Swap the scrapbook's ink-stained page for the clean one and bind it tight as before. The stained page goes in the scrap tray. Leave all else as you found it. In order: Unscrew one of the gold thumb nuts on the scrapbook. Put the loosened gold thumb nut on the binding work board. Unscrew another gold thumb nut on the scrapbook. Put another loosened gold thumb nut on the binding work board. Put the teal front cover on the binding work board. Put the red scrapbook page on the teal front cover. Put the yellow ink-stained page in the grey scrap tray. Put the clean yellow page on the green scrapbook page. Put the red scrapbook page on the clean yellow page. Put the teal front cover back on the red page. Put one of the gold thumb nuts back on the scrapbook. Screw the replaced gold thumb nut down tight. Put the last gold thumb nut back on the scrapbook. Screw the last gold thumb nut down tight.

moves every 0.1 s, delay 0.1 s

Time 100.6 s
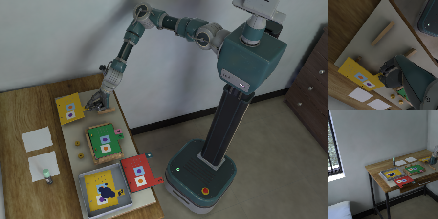C550 R434796496419539457535592518000t515541623i524552624m507552625r491540560l479539554e499705564

R508488497492499514500
R508488496493499511500
R506489496495500508500i495483492m498481488r499501499l500501499
R504493497497500505500
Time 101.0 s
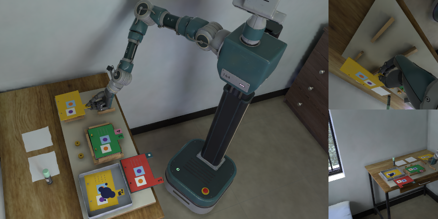C550 R436790495413517454515599507000t515541623i524552624m507552625r491541557l479540552e501702567

R503496498499500503500
Rr500501499l500501499
R501499500
hold
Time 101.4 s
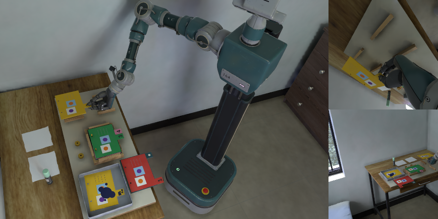C550 R437789494412513454512599506000t515541623i524553625m506552625r490541557l478541552e501702567

hold
hold
R507499495501501500500
R513499489503501501500
R521499482505502501500
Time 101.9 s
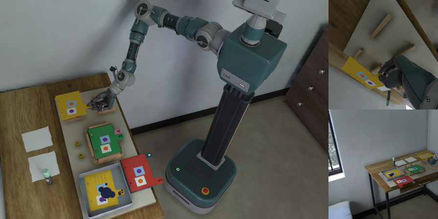C550 R439789492412514455512599507000t515541623i524553625m506552625r490542556l478542551e501704567

R527499476506502501500
R533500469
R537500466502501501500
R540501464
